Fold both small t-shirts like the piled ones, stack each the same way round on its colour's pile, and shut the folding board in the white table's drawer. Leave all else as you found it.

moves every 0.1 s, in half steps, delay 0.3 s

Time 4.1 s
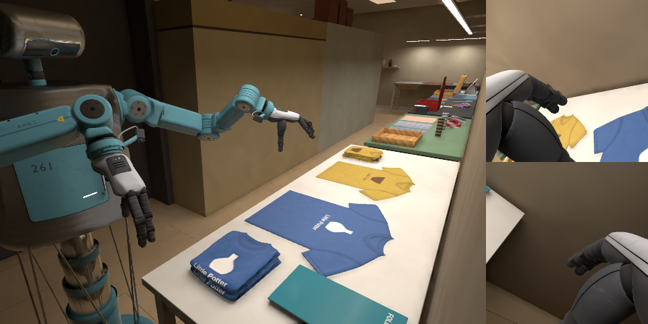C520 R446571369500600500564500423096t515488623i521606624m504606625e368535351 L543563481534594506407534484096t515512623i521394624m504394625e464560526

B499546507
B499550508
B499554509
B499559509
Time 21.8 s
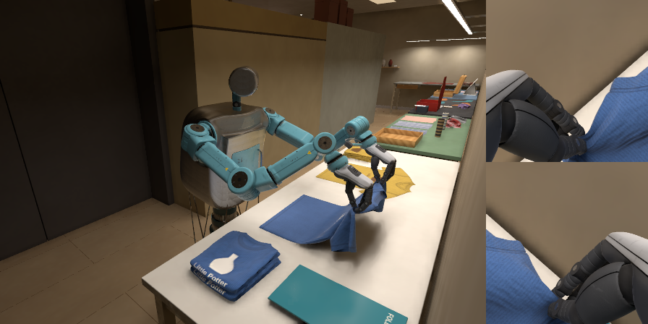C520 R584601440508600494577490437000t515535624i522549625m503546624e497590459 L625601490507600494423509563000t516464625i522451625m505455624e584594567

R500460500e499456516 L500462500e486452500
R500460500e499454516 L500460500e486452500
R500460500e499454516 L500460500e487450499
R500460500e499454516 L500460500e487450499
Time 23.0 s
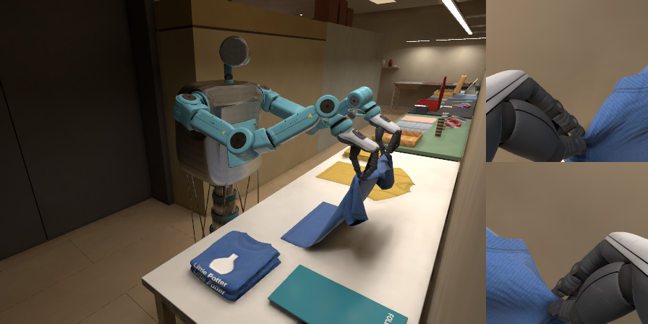C520 R584575440507600494577490437000t515535624i522549625m503546624e497560469 L625575490507600495423509563000t516464625i522451625m505455624e575562566

Re502488510 L500492500
R501500499
L501502499
hold
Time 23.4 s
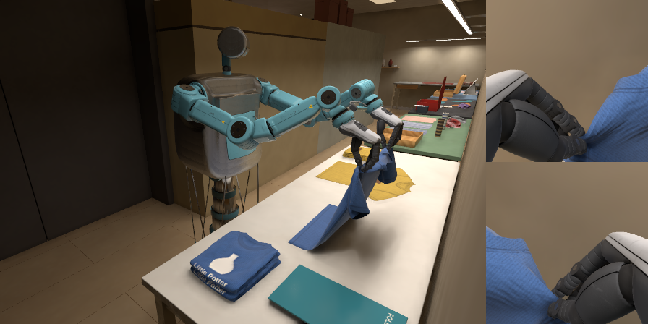C520 R584571440507600494577491437000t515535624i522549625m503546624e497554472 L625571490507600495423509563000t516464625i522451625m505455624e573556566

hold
hold
R501490499 L503490500
R503480497499500499500 L504480499499500499500
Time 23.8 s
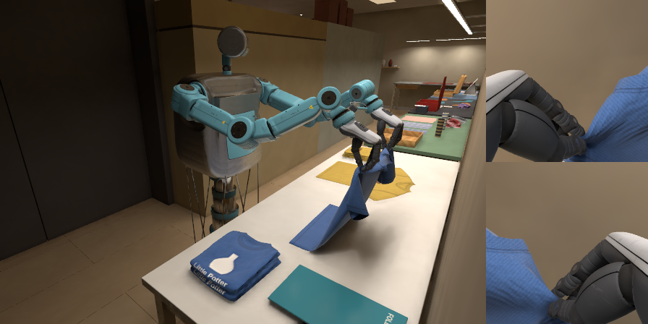C520 R584571440507600494577491437000t515535624i522549625m503546624e497554472 L626571490507600495423509563000t516464625i522451625m505455624e573556566

R503468497497500494500 L503468497496500496500
R504458496496500493500 L504458496494500494500
R507448493494500494500 L508450494494500494500
R510442493494500494500 L510444493496502493500
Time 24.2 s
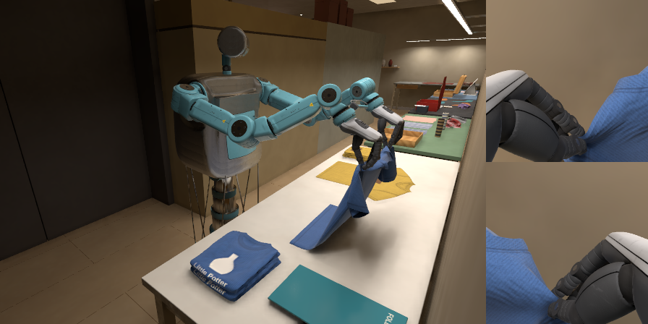C520 R585568439509599493577489437000t515535624i522549625m503546624e497552472 L626568489508599494423510563000t516464625i522451625m505455624e573554565

R510440493496500493500 L510440493496502493500
R507438493496500493500 L508438494493500493500
R507438493493500493500 L507438493493500493500
R510440493493500493500 L508440494494500492500
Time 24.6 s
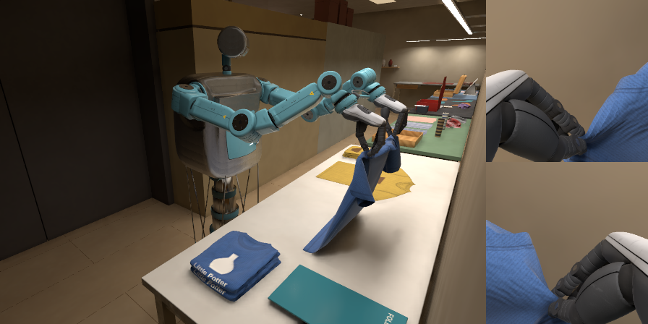C520 R587556437513599490576483437000t515536624i522549625m503546624e499546472 L628556488513599490424516563000t516463625i522451625m505455624e574548564

R508446494496500493500 L508448494496500493500
R506456494497500494500 L507456496496500496500
R504466496496500496500 L504466496496500496500
R503476497497500497500 L504476496
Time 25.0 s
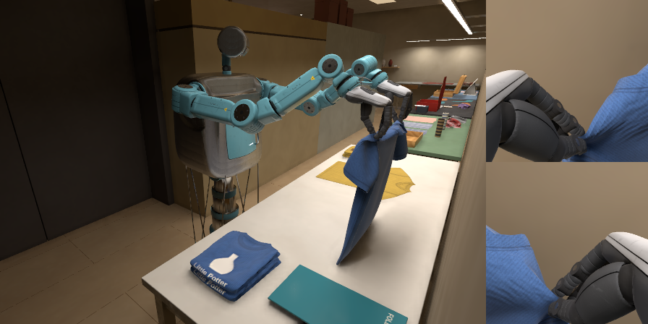C520 R589543436518597486575477438000t515536624i522549625m503546624e501539472 L630543486518597485425523562000t516463625i522451625m505455625e575541562

R503486500 L504486499
R501496499 L500494500499500499500
hold
hold
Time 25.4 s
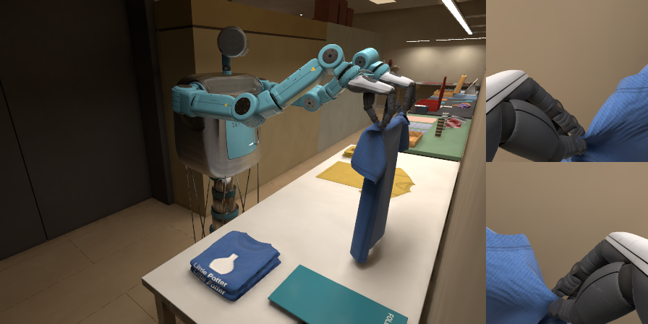C520 R590538435520597484574474438000t515536624i522549625m503546624e501535473 L631538485520597483426526562000t516463625i522451625m505455625e575537562

L501500501
hold
hold
L500500500
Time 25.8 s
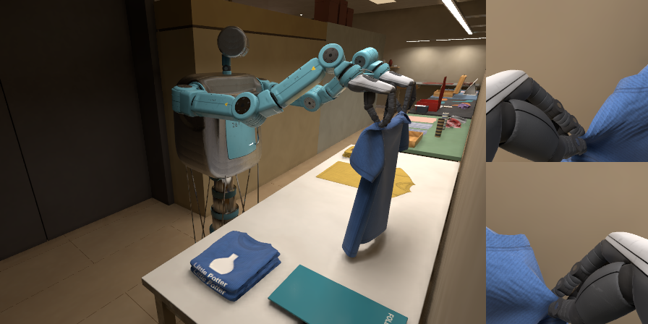C520 R590538435520597484574474438000t515536624i522549625m503546624e501535473 L631538485520596483426526562000t516463625i522451625m505455625e575538562

hold
hold
hold
hold
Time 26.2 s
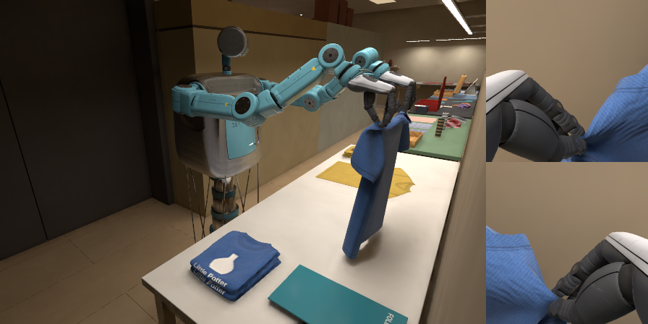C520 R590538435520597484574474438000t515536624i522549625m503546624e501535473 L631538485520596483426526562000t516463625i522451625m505455625e575538562

hold
hold
hold
hold
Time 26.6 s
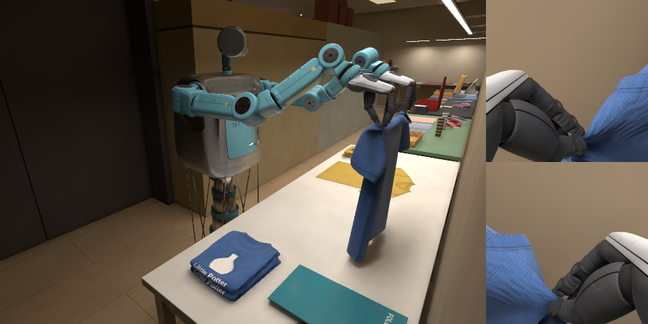C520 R590538435520597484574474438000t515536624i522549625m503546624e501535473 L631538485520596483426526562000t516463625i522451625m505455625e575538562

hold
hold
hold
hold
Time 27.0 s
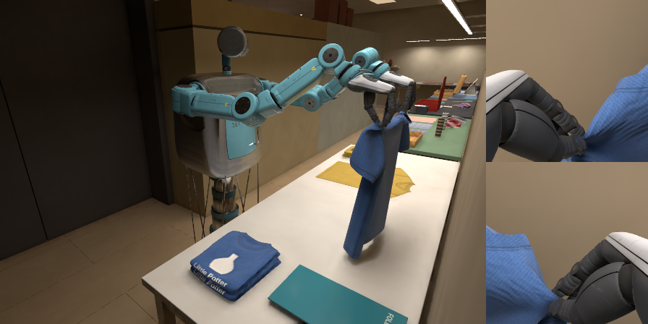C520 R590538435520597484574474438000t515536624i522549625m503546624e501535473 L631538485520596483426526562000t516463625i522451625m505455625e575538562

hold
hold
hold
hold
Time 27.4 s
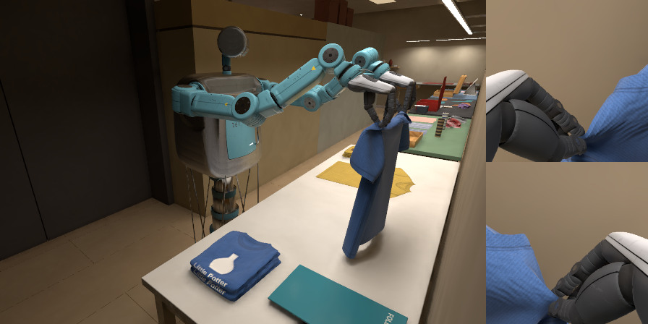C520 R590538435520597484574474438000t515536624i522549625m503546624e501535473 L631538485520596483426526562000t516463625i522451625m505455625e575538562

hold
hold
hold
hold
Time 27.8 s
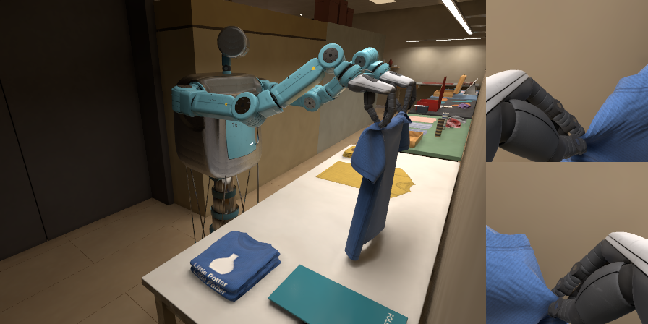C520 R590538435520597484574474438000t515536624i522549625m503546624e501535473 L631538485520596483426526562000t516463625i522451625m505455625e575538562

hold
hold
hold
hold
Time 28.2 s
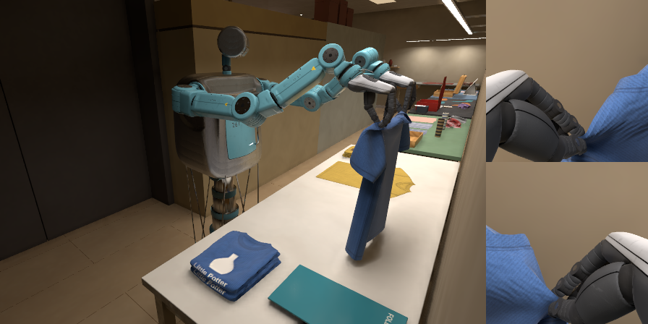C520 R590538435520597484574474438000t515536624i522549625m503546624e501535473 L631538485520596483426526562000t516463625i522451625m505455625e575538562

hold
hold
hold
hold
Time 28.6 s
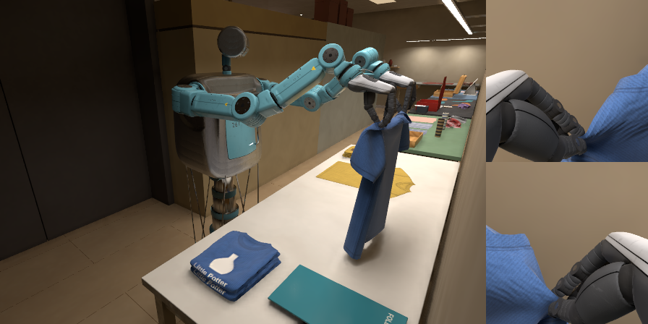C520 R590538435520597484574474438000t515536624i522549625m503546624e501535473 L631538485520596483426526562000t516463625i522451625m505455625e575538562

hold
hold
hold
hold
